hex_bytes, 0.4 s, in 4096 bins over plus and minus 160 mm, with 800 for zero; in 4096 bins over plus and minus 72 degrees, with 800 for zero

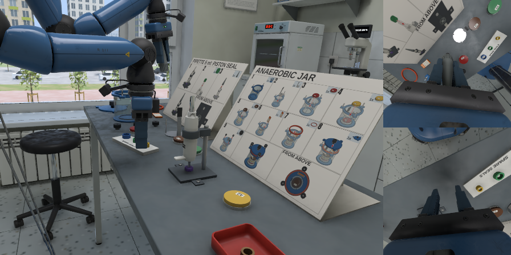R -122 241 694, 0 100 -1, -24 1 97, 40. L -101 40 1020, 16 98 7, -49 14 -86, 25. Base. Camera 304, 1 27 96, 100 -5 0

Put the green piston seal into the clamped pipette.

82EC9A811800800800931800800800800800800FF6800800800
